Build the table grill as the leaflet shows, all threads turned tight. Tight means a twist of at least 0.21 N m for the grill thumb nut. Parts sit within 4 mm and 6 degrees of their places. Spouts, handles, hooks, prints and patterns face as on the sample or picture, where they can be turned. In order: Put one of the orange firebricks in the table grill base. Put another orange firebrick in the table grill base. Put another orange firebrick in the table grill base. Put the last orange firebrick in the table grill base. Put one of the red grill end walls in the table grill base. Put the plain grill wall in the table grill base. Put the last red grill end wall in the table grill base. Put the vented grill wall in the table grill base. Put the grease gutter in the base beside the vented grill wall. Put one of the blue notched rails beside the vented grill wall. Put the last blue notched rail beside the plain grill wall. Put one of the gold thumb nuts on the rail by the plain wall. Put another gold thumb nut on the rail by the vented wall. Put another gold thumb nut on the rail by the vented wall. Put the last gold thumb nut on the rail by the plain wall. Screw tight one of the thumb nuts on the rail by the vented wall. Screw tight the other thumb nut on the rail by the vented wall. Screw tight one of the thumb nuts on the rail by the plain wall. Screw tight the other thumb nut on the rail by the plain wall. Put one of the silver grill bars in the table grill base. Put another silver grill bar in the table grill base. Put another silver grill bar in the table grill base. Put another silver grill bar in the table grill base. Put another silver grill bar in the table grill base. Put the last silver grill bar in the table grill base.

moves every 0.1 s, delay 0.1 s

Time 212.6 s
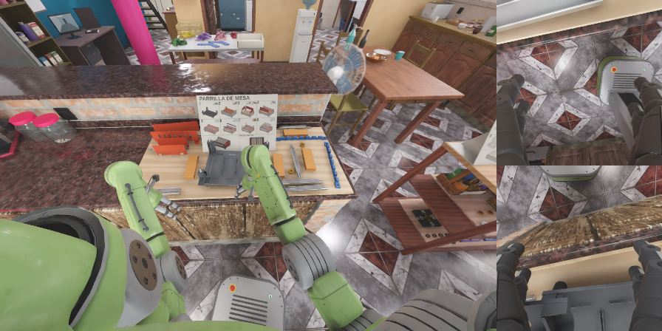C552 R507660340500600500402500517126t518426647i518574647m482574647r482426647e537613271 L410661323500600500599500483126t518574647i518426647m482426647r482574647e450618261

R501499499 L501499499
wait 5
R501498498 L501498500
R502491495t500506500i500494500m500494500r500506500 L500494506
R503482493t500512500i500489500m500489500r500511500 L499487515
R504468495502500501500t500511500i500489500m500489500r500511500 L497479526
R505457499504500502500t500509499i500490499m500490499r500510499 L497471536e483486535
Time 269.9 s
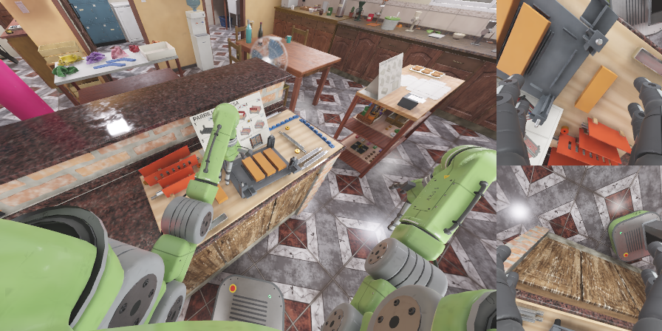C552 R632636314500600500451500413126t518414639i518586639m482586639r482413639e579599263 L483637361500600500458500409126t518574647i518426647m482426647r482574646e464598290

L490512494500490500500t500510494i500491494m500491494r500510494
R499499499 L485520490500483500500t500513492i500488492m500488492r500513492
L481525486500478500500i500490493m500490493
L479528485500474500500
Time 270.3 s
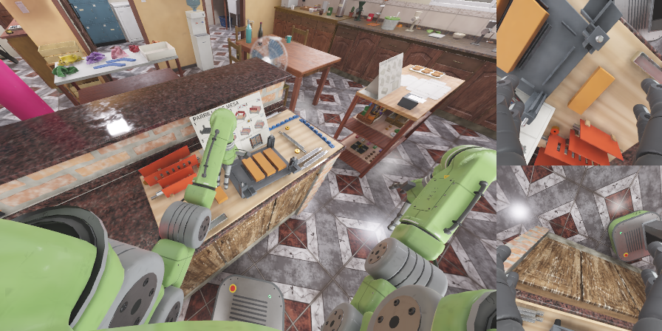C552 R631636314500600500451500413126t518414639i518586639m482586639r482413639e579599263 L480642359500600500471500404126t518583641i518419642m482419642r482582642e462601287

L479529487501472500500
L479529494501471500500
L479529501500471500500
L478529507500471500500
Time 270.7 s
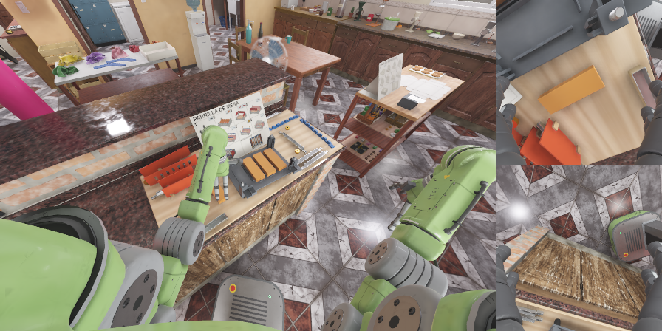C551 R632636314500600500451500413126t518414639i518586639m482586639r482413639e579599263 L472654355500600500510500401126t518588638i518413638m482413638r482588638e459608280

L479529511500472500500
L481527511501476500500
L485522509501481500500
L491515504501488500500
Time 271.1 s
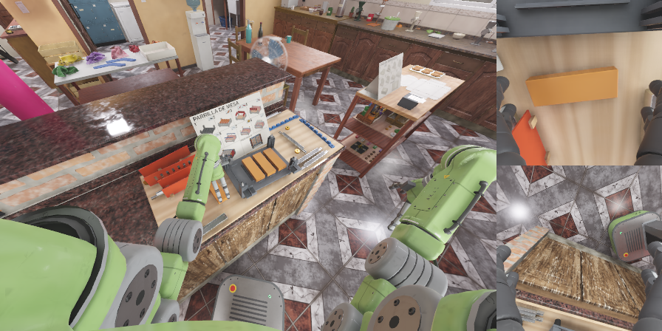C552 R632636314500600500451500413126t518414639i518586639m482586639r482413639e579599263 L463666358500600499548500412126t518588638i518412638m482412638r482588638e457611282

L495508501501494500500
Le499510503
Le500509503
hold
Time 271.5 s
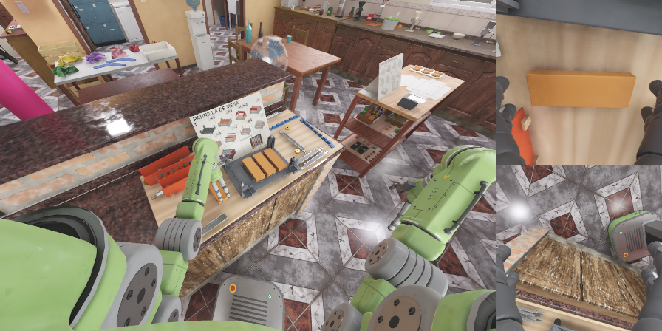C552 R632636314500600500451500413126t518414639i518586639m482586639r482413639e579599263 L461671360500600500558500419126t518588638i518412638m482412638r482588638e456613283

hold
Rt500503502i500497502m500498502r500505503 L500506499e500497500
Rt500508505i500492505m500492505r500511506 L500514497
Rt500512507i500488507m500488507r500514507 L500517497
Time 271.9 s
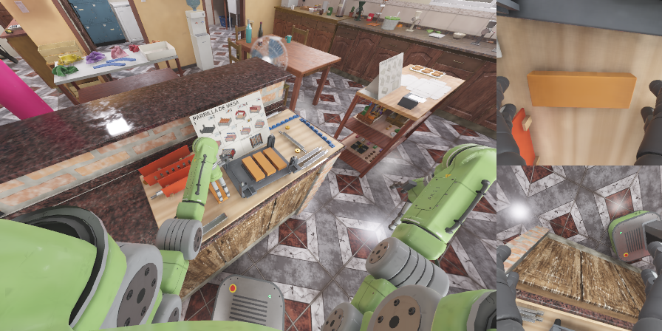C552 R632635314500600500451500413126t518414639i518586639m482586639r482414640e579598263 L461671360500600500558500419126t518588638i518412638m482412638r482588638e456614283

Rt500510506i500488506m500487506r500513505 L500515498
Rt500508503i500489504m500489504r500510503 L499508499500500500500
Rt500506501i500490502m500490502r500510501
Rt500505500i500488500m500488500r500512500
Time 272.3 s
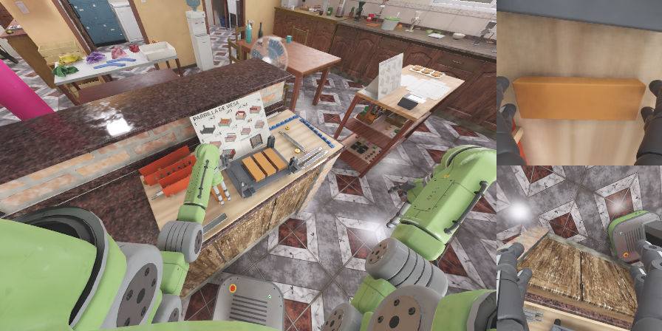C552 R632636314500600500451500413126t518427647i518572646m482572646r482430647e579599263 L461677360500600500558500419126t518588638i518412638m482412638r482588638e456616282

Rt500505500i500489500m500489500r500511500 L500500499
Rt500507500i500490500m500489500r500511500
Rt500510500i500489500m500489500r500511500
Rt500509500i500489500m500489500r500511500
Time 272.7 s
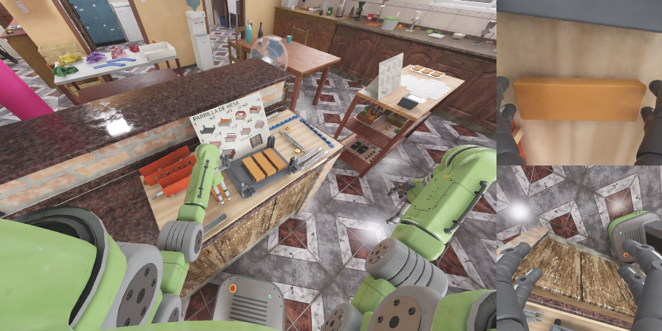C552 R632636314500600500451500413108t518435647i518559647m482559647r482443647e579599263 L461677360500600500558500419126t518588638i518412638m482412638r482588638e456616282

Rt500509500i500489500m500489500r500511500
Rt500508500i500489500m500489500r500511500
Rt500509500i500489500m500488500r500511500
Rt500509500i500489500m500488500r500512500
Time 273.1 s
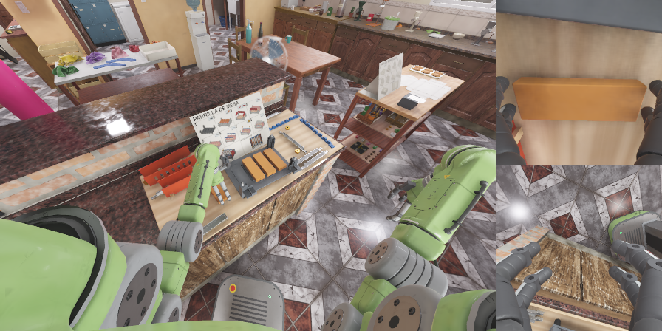C552 R632636314500600500451500413082t518447647i518545647m482545647r482457647e579599263 L461677360500600500558500419126t518588638i518412638m482412638r482588638e456616282

Rt500509500i500488500m500488500r500512500
Rt500509500i500488500m500488500r500512500
Rt500510500i500487500m500488500r500513500
Rt500512500i500487500m500487500r500513500
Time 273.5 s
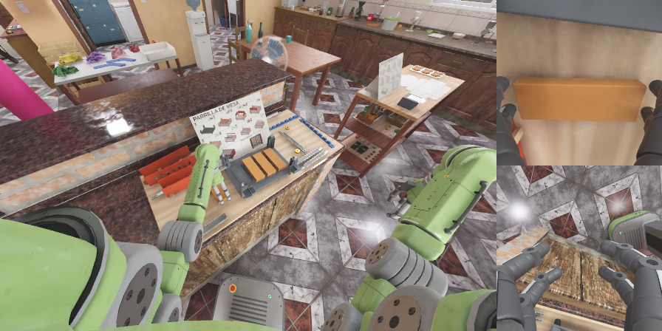C552 R632636314500600500451500413057t518458647i518531647m482531647r482471647e579599263 L461677360500600500558500419126t518588638i518412638m482412638r482588638e456616282

Rt500512500i500488500m500489500r500506500
Rt500513499i500494499m500494499r500505499
Rt500513499i500496499m500496499 Lt500494504i500505504m500505504r500494504
Rt500503499i500494498m500494498r500506498 Lt500488507i500511507m500511507r500488507
